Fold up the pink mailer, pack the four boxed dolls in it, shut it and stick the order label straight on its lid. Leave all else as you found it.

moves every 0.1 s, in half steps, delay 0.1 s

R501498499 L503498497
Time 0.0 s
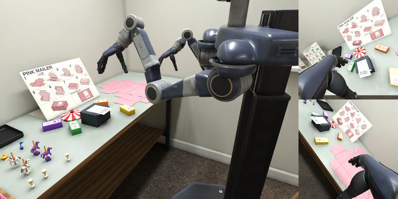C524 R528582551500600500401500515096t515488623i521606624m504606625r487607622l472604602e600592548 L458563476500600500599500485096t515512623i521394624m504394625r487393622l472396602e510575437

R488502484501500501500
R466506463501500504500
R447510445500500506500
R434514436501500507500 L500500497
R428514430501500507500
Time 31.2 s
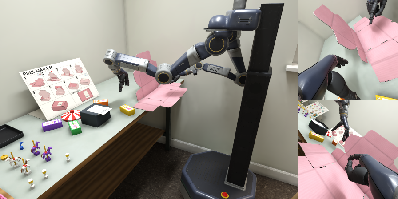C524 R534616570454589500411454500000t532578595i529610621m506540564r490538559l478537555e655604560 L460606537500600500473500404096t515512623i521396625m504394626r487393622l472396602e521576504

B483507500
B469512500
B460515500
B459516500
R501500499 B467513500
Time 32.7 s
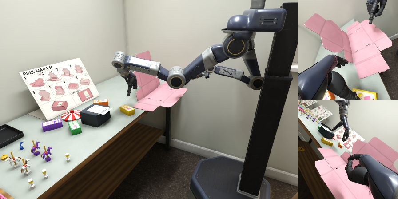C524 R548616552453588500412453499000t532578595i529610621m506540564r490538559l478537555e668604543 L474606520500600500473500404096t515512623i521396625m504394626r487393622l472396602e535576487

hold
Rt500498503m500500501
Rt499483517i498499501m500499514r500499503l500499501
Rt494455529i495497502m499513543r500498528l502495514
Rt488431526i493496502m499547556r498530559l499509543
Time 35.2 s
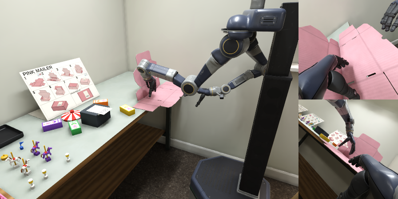C524 R572642559430571505429430504096t515488623i521606624m504606625r487607621l472604602e695590572 L506625561500600499468499405087t515503626i521402626m504400625r488398622l472401605e557591499

R498560483501504516500 L541506584501506499500t500503499i500499500m501500500
R488560487502504514500 L542508581501506501500t500497501i500504501m500502500
R476546497501502510500 L533520562501504501500t500490501i500506501m500503500
R463528510500500506500 L520534536t501483502i500509501m500505500
R458514517 L509544516
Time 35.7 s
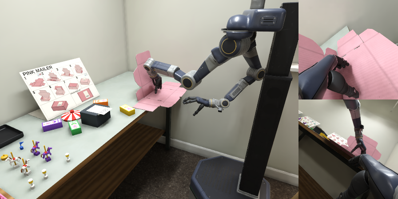C524 R569657557422562507438421506096t515488623i521606624m504606625r487607621l472604602e684598572 L515629581500600499464499407075t515495627i521406627m504403625r488399622l473402605e559587507

R464506517 L503546503t500515497i500492498m500496500
R475502512 L502540496500502500500t499519497
L502540490t497519496
R496502501 Lt497518495m500497500
Lt498512496
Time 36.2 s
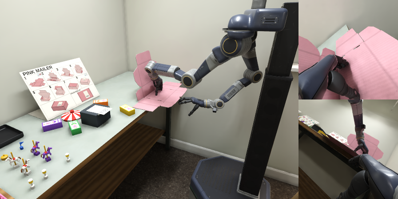C524 R562658560421561507439421506096t515488623i521606624m504606625r487607621l472604602e677601571 L516633584499600501463501407088t516504625i521400626m504402624r488399622l473401605e558585509

Lt498510496m500497501
L501534486m499497502
Lt499503499
R496500501 Lt499502500m499498503
R494500500 Lt500500501
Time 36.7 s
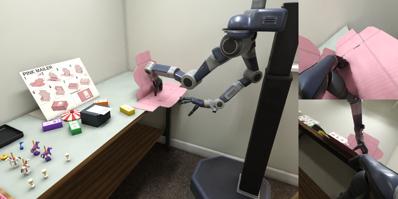C524 R562658560421562507439421506096t515488623i521606624m504606625r487607621l472604602e677601571 L516633584500600503463503407096t514512622i521399625m505400624r488399622l473401605e559586508

Lt500499501
Lt500498501m498497503
Lt500498500
Lt500495502i500504501m499501502
Lt501480504i500511502m499506501
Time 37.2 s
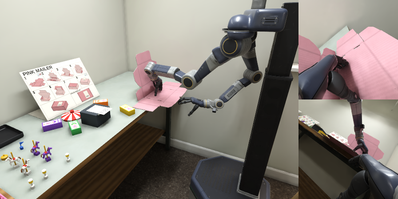C524 R562658560421562507439421506096t515488623i521606624m504606625r487607621l472604602e677601571 L516633584500600504463503407096t514511623i521400626m505399625r488399622l473401605e559587508

R501490499 Lt501472504i500513502m499508500
R507474496 Lt501478504i500507501m499507501
R510462496e529484508 Lt501483504i500505501m499506501
R509456498499500496500e531482507 Lt501487503i500504501m499505501
R504454499499500493500e531482501 Lt501490502i500503500m499504501
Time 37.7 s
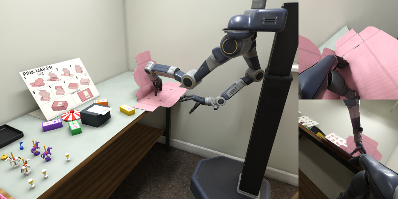C524 R564652559422562507438422506096t515488623i521606624m504606625r488606622l472604602e681599572 L516633583500600503463502407090t515506625i521404627m505399625r488399622l473401605e558586508

R499452501499500493500
R491452505499500493500r500503500 Lt500489502
R485452508500500492500 Lt501490502
R483454511501500489500r499504499l499503498 Lt501492502i500502501
R480456510501502486500l499504498 Lt501494502i500500501m499503501
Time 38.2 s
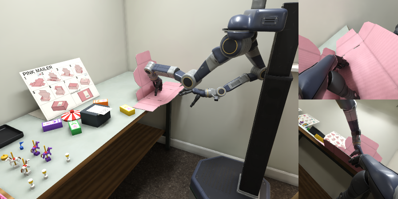C524 R563640560428569507432427507096t515488623i521606624m504606625r488605623l472602604e688596570 L516633584500600502463502407091t515507624i521404626m505400625r488399622l473401605e558586508

R480462510499502484500r499504498 Lt501496501i500499500m499502501
R481468509498500483500l499505497 Lt500494502i500500499
R483474508498500483500l499505497 Lt501489502i500503500m499504501
R480476508499500484500r500507498l500501499
R476476509498500483500 Lt501491502i500502501
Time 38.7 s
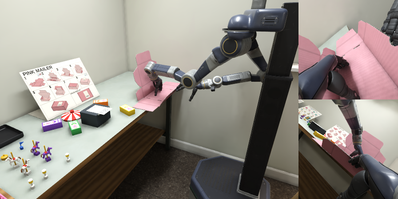C524 R559631562439579506421439509096t515488623i521606624m504606625r487603622l471605602e687597550 L516633584500600502463502407091t514507624i521404626m505399625r488399622l473401605e558586508

R474478510498500480500r500509498l501499500 Lt501494502i500500501m500503501
R471478513498502477500r501510497l500501499e437518457 Lt501496501i500499500m500502501
R465478515497502473500r501510497e428530498 Li500500499
R460482518496502469500r501510497 Lt501491502i500502500m499504501
R455490522494502467500r500509497 Lt501490502i500503500
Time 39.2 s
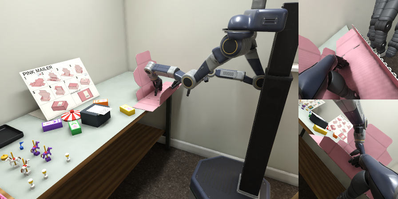C524 R552625566458591505410458511096t515488623i521606624m504606625r488605622l473601604e671601535 L516633584499600502463502407091t514507624i521404626m505399625r488399622l473401605e558586508

R452498522496504466500 Lt501492502i500502501
R454506521496504466500r498508497 Lt501494502i500501500m500503501
R462514518496504469500 Lt501495501
R477516510497502481500r498505498 Lt501493502
R491518502499502493500r497504499 Lt500492502i500502501
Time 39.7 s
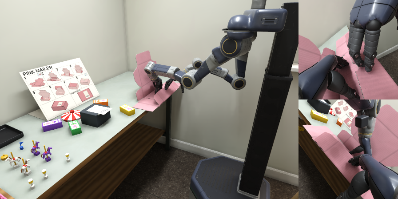C524 R543625571486599502402486515096t515488623i521606624m504606625r490609621l473601604e648609562 L516633584500600503463502407090t515507624i521404626m505399625r488399622l473401605e558586508

R500522500r496504499 Lt500493502m499503501
R500524500 Lt501494501i500501500
Rr496501500 Lt501491502i500503500m500504501
Rr496499501 Lt501488503i500504501m500505501
Rr496498501 Lt501489503i500504501
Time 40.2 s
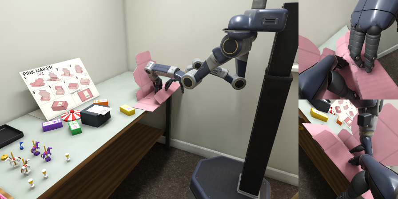C524 R544627570485599504402485515096t515488623i521606624m504606625r489612619l473601604e648609562 L516633583499600502463502407091t514507624i521403626m504399625r488399622l473401605e558586508

Rr495497502 Lt501492502i500502500m500504501
Rr495496502 Lt501490502i500503500
Rr495495502 Lt501489502i500504501m500505501
Rr496494502 Lt501490502
Rr496494502 Lt501491502i500503501m500504501
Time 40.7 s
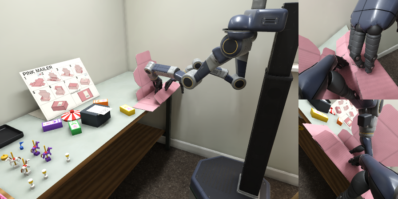C524 R544626570485599504402485515096t515488623i521606624m504606625r488611620l473601604e648609562 L516633583499600502463502407091t514507625i521403626m504399625r488399622l473401605e558586508

Rr496493503 Lt501492502i500502500
Rr496492503
Lt501491502i500503500
Rr496491503
Lt501492502
Rr496490503 Lt501493502i500502501
Rr496489503 Lt501494501
Lt501495501i500501500m500503501
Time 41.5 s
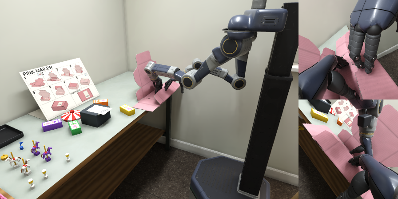C524 R543626570485599504402484515096t515488623i521606624m504606625r488610621l473602604e648609562 L516633583499600502463502407091t514507625i521403626m504399624r488399622l473401605e558586508

Rr496488503 Lt501492502i500502500m500504501
Lt501492502
Rr496488503 Lt501495501i500501500m500503501
Rr496487503
hold
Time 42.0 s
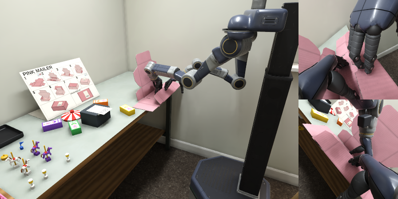C524 R543626570485599504402484514096t515488623i521606624m504606625r487609621l473602604e648609562 L516633583499600502463502407091t514507624i521403626m505399624r488399622l473401605e558586508

Rr497487503 Lt501496501i500500501
Rr497486503 Lt501497501i500499500m499502501
Lt501498501
Rr497486504 Lt501497501
Lt501495501i500501500m500503501
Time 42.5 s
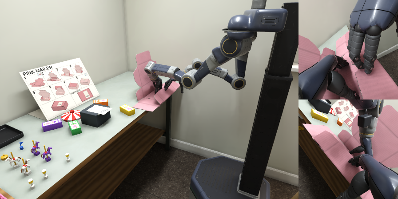C524 R543626570485599504402484514096t515488623i521606624m504606625r487609621l473602604e648609562 L516633583499600502463502407091t514507625i521403626m504399624r488399622l473401605e558586508

Rr497485504 Lt501494501
hold
Lt501495501
Rr497484504 Lt501497501i500499500
Lt501498501m499502501
Lt501499501
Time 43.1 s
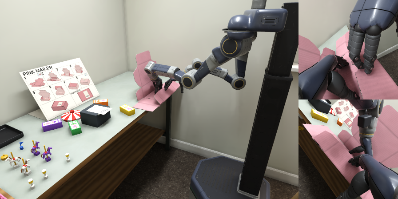C524 R543626570484599504402484514096t515488623i521606624m504606625r487608621l472602603e648609562 L516633583499600502463502407092t514507624i521403626m505399624r488399622l473401605e558586508

Rr497484503 Li500498500
Rr497483503 Lt501497501i500499500
Lt501496501i501500500m500503501
Rr500496501 Lt501494501i500501500
Rm498500501r501508499 Lt501492502i500502500m500504501
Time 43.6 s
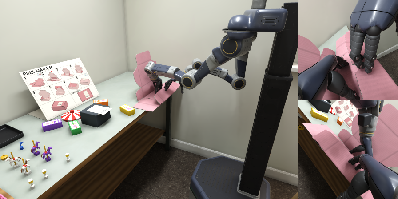C524 R543627571485599504402485515096t515488623i521606624m505607624r485593624l472602603e648609562 L516633583499600502463502407091t514507624i521403626m504399624r488399622l473401605e558586508

Rm498499501r501510498
Rr502510498 Lt501494501i500501500m500503501
Rm497499502 Lt501495501
Rr501505499 Lt501496501
Rm497498502 Lt501496501i500499500m500502501
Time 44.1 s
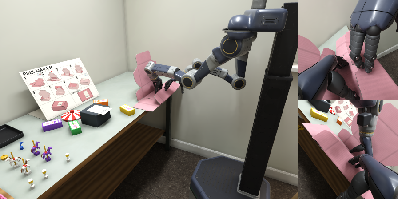C524 R544627571485599503402485515096t515488623i521606624m505607625r487604623l472603603e648609562 L516633584499600502463502407092t514508624i521403626m504399624r488399622l473401605e558586508

Rm497498501r500504499 Lt501498501
Rm497498501r500503499
Rr500503498 Lt501499500i500498500m500501501
Rm497499501r500503498 Lt501497501i500499500m500502501
Rr500503499 Lt501495501i500501500
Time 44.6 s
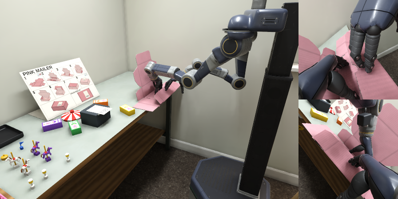C524 R544627570485599503402485515096t515488623i521606624m504606626r488607621l472603603e648609562 L516633583499600502463502407092t514508624i521403626m504399624r488399622l473401605e558586508

Lt501496501i500500499
Lt501495501i500501500
Rm498500500 Lt501496501i500500501
Rr500501500 Lt501497501i500499500
Lt501498501
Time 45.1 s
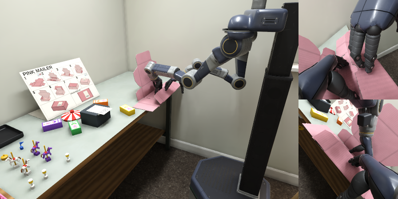C524 R544627570485599503402485515096t515488623i521606624m504606626r488608621l472603603e648609562 L516633583499600502463502407092t514507624i521403626m504399624r488399622l473401605e558586508

Rr499500500 Lt501497501
Rr499500501 Lt501495501i500501500
Lt501496501
Rr499499501 Li500500501
Rm500501499 Lt501497501i500499500
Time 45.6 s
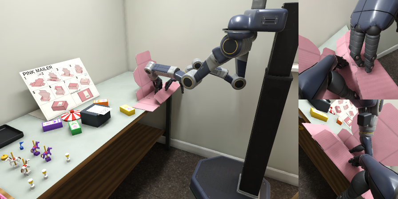C524 R544627571486599504402485516096t515488623i521606624m502605626r489608621l472603603e648609562 L516633584499600502463502407092t514508624i521403626m504399624r488399622l473401605e558586508

Rr498499500 Lt501498501
Rr498498501 Lt501495501i500501500
Rm501501500r497498501 Lt501492502i500502500m500504501
Rm501500500 Lt501493502m500503501
Lt501494501i500501500
Rr497497501 Lt501495501
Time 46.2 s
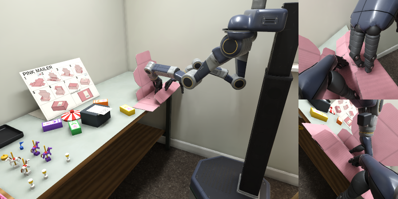C524 R544627571485599504402485515096t515488623i521606624m503607625r488608621l472603603e648609562 L516633583499600502463502407091t514507624i521403626m504399624r488399622l473401605e558586508

Lt501496501
Lt501497501i500500501m500502501
Rr497497501
Lt501496501
Lt501494502i500501500m499503501
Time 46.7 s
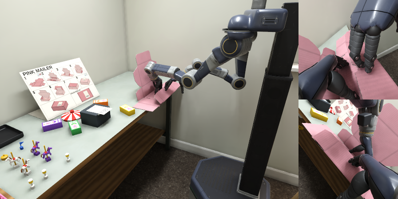C524 R543627571485599504402485515096t515488623i521606624m503606625r488608621l472603603e648609562 L516633583499600502463502407092t514508624i521403627m505399624r488399622l473401605e558586508

hold
Rr497496501 Lt501493502i500502500
Lt501489502i500504500m500505501
Rr497496502 Lt501488502
Lt501489502
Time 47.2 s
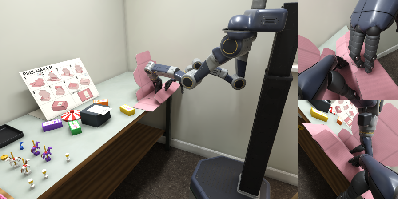C524 R543627571486599504402485515096t515488623i521606624m504606625r487606621l472603603e648609562 L516633583499600502463502407091t514506625i521403626m504399624r488399622l473401605e558586508

Rm501500501 Lt501491502i500503501m500504501
Rr498498501 Lt501492502
Lt501495501i500501500m500503501
Lt501496501
Lt501493501i500502500
Lt501494501
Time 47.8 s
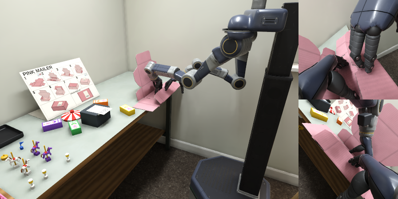C524 R544627571485599504402485515096t515488623i521606624m504606626r487606622l472603603e648609562 L516633584499600502463502407091t514507624i521403626m504399624r488399622l473401605e558586508

Rm499500499r498499500 Lt501496501i500500501m500502501
Lt501497501
Lt501498501i500499500
Rm500501500
Lt501494501i500501499
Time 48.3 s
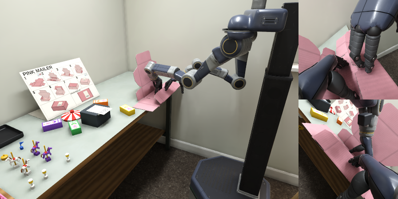C524 R544627571486599504402485515096t515488623i521606624m503606625r487606621l472603603e648609562 L516633583499600502463502407091t514507624i521403627m504399624r488399622l473401605e558586508

Lt501491502i500503500m500504501
Lt501490502
Rm501500501r499499501 Lt501493502i500502501m500503501
Lt501495501i500501500
Lt501497501i501500500m500502501
Lt501495501i500501500
Rr498500500 Lt501495501
Lt501497501i500499500
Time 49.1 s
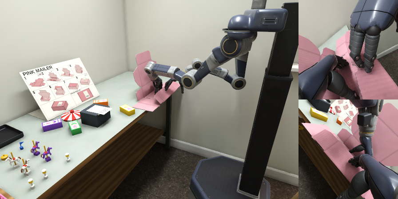C524 R544627571486599504402485516096t515488623i521606624m504606625r488606622l472603603e648609562 L516633584499600502463502407092t514508624i521403626m505399624r488399622l473401605e558586508

R497508500 Lt501498501
R496496501496500496500 Lt501499500
R509494495497498508500 Lt501498500
R528496486502496526500r498502500 Lt501498501
R542502475504496537500 Lt500498501m499501501
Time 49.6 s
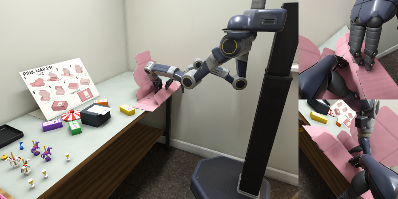C524 R545625570480598503403480514096t515488623i521606624m504606626r486605622l472603603e650609560 L516633584500600502463502407092t515508624i521403626m505400624r488399622l473401605e558586508

R546510474504496540500r500502499 Lt500498501
R553522492504500534500 Lt500499500
R559530520503504524500r501501499 Lt501497501
R559530549501510510500r501500500 Lt501495501i500501500m500502501
R553526570500512497500 Lt501496501i500499500
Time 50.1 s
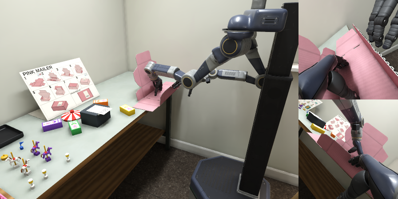C524 R558628570452588507413452513096t515488623i521606624m505606626r486607621l472603603e674599533 L516633584499600502463502407092t514508624i521403626m505399624r488399622l473401605e558586508

R550522579499514493500e507494496 Lt501497501
R550522579498514491500 Lt501498501
R545522578499514490500r501500500
R537522580499512490500 Lt501496501i500501500
R524522573499508493500 Lt501493501m499503501
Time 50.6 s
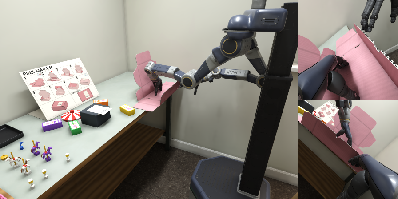C524 R572634591459590512413457525096t515488623i521606624m505606626r487607621l472603603e677598533 L516633584500600502463502407092t514508624i521403626m505399624r488399622l473401605e558586508

R506520563 Lt501494501
R498514540 Lt501495501m499502501
R498506515 Lt501496501i500499500
R497502503500502500500 Lt501497501
Lt501498501m499501501
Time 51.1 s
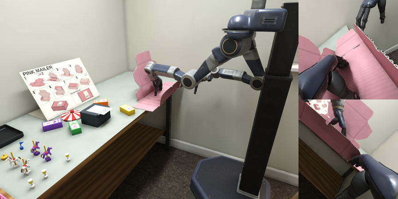C524 R575637602461591512413459527096t515488623i521606624m504606626r488607621l472603603e672601537 L516633584500600502463502407092t514508624i521403626m505399624r488399622l473401605e558586508

hold
Lt501499500
Lt501497501
Lt501495501i500501500m500502501
Lt501496501i500499500
Lt501497501
hold
Lt501498501m499501501
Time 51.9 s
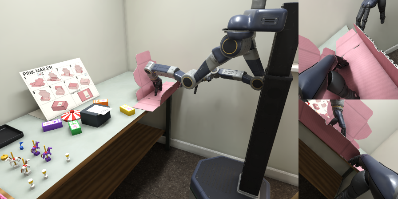C524 R575637602461591512413459528096t515488623i521606624m504606626r488607621l472603603e672601537 L516633584500600502463502407092t514508624i521403626m505399624r488399622l473401605e558586508

Lt501496501m499502501
Lt501492502i500502500m499503501
Lt501490502i500503500
hold
Lt501491502
Lt501492502i500502501
Lt501494501i500501500
Lt501496501m499502501
hold
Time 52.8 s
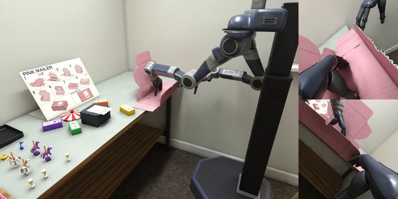C524 R575637602461591512413459528096t515488623i521606624m504606626r488607621l472603603e672601537 L516633584499600502463502407092t514508624i521403626m505399624r488399622l473401605e558586508

Li500500501
Lt501497501i500499500
Lt501498501
Lt501497501
R499496482 Lt501495501i500501500
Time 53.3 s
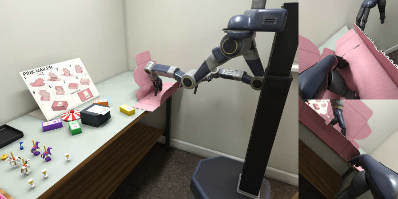C524 R575637602461591512413459528096t515488623i521606624m504606626r488607621l472603603e672601537 L516633584500600502463502407092t514508624i521403626m504399624r488399622l473401605e558586508

R499488455500498500500 Lt501496501i500499500
R489484434500494503500 Lt501497501
R471484424501490507500
R458486419502488511500 Lt501498501m500501501
R454488417502486514500e516492499 Lt501497501
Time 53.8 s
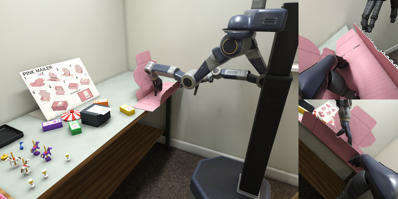C524 R569633584455589511414454521096t515488623i521606624m504606626r488607621l472603603e679597533 L516633584500600502463502407092t514508624i521403626m504399624r488399622l473401605e558586508

R454488420502486514500e508496503 Lt501496501i500501500m500502501
R454488426502486511500 Lt501495501
R459490434501488510500
R467492449501490510500 Lt501496501i500500501
R470488470499492499500 Lt501497501i500499500
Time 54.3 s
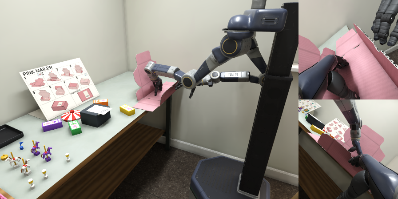C524 R559629566446584507417445511096t515488623i521606624m505606626r488607621l472603603e680597534 L516633584499600502463502407092t514508624i521402626m505399624r488399622l473401605e558586508

R468482494498498483500 Lt501498501m499501501
R467478514497502473500e426524484 Lt501497501m499502501
R465480521496502469500 Lt501495501i500501500
R462488521496504469500 Lt501494501
R459494524496504469500r499501500
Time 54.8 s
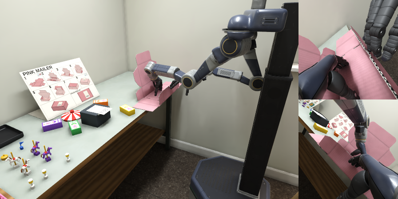C524 R550625566463593504408463511096t515488623i521606624m505606626r488606622l472603603e665602533 L516633584499600502463502407092t514508624i521402626m505399624r488399622l473401605e558586508

R459502521494504470500 Lt501495501i500501500
R462508521496504469500 Lt501496501i501500500
R474512516497504476500r498503499 Lt501497501
R487516506498502489500 Lt501498501i500499500
R497520500m499501499 Lm499501501
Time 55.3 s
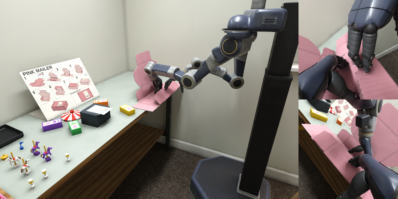C524 R543626571487599503402487515096t515488623i521606624m505606626r488605622l472603603e647609567 L516633584499600502463502407093t514508624i521402626m505399624r488399622l473401605e558586508

R501524499
R500524500r498503499
Lt501496501i501500500m500502501
Rm499500501r498501501 Li501501500
hold
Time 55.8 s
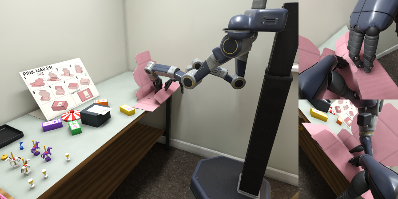C524 R543627571485599504402485515096t515488623i521606624m504607625r488608620l472603603e648609564 L516633583499600502463502407092t514508624i520402626m504399624r488399622l473401605e558586508

Rr498500501
Lt502497501i501500500
Lt502498500i500499500
Lm500501501
Rr499500500 Lt501499500
hold
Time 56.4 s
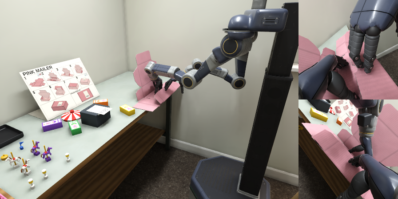C524 R543627571485599504402484515096t515488623i521606624m504607625r487608621l472603603e648609564 L516633583499600502463502407093t514509624i520402626m504399624r488399622l473401605e558586508

Rr499499500
Rr499499501
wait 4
Rm500499500
Rm501500500
Rm501500500r499498500
Rm500501500
hold
hold
Rr499498501
hold
Rr499498502
hold
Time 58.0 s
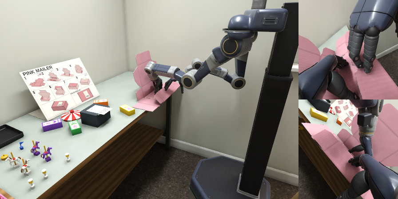C524 R543627571485599504402485515096t515488623i521606624m504606625r488607621l472603603e648609564 L516633583499600502463502407093t514509624i520402626m504399624r488399622l473401605e558586508

Rm499501500
Rr498497501
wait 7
Rm500502500r498497501
hold
hold
Rr499496501
Rm501502500
hold
Rr499498501
hold
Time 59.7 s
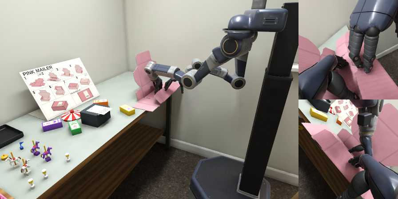C524 R543627571485599504402485515096t515488623i521606624m504606625r487604622l472603603e648609564 L516633584499600502463502407093t514509624i520402626m504399624r488399622l473401605e558586508

Rr499500500
Rr499501500
hold
Rm500502501r500502500
hold
Rr500503500
Rr500503499
Rm499501501r500504499
hold
Rr500504499
Rr500504498
hold
Rr500504498
hold
R497514500
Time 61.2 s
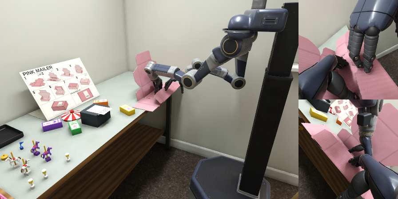C524 R543627571485599504402485515096t515488623i521606624m504607625r487608621l472603603e648609564 L516633583499600502463502407093t514509624i520402626m504399624r488399622l473401605e558586508

R496504501
R499496499496500498500r500501500
R512494492499498511500m499502500
R525494486500496524500r500501500
R536498478501494531500m500501499e574472343
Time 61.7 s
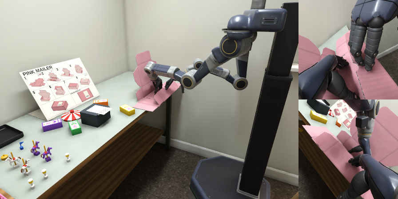C524 R545625570479598503403479514096t515488623i521606624m503607626r487608621l472603603e650609560 L516633584500600502463502407093t514509624i521402626m505399624r488399622l473401605e558586508

R545508475504496537500m500499499r500500501e588454365
R554520494504500534500m501499500
R561528520504504526500r500499501
R561528550504510513500
R556526571500514500500r500499500
